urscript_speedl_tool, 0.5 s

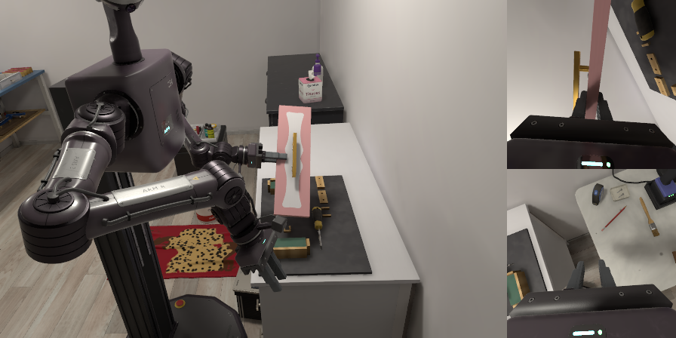R 8 640 610, 43 89 -15, -33 0 -94, 26. L 56 622 1142, 99 13 -4, -7 77 63, 17. Base. Camera 863, -4 50 87, 100 7 0

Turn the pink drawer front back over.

speedl(in_tool([0.000, 0.000, 0.000, 0.00, 0.00, 0.00]), a=5) # right
rq_move(194) # right
speedl(in_tool([0.152, 0.138, -0.016, 0.00, -0.01, -0.98]), a=5) # left
rq_move(254) # left
set_base([0.000, 0.000, 0.000])
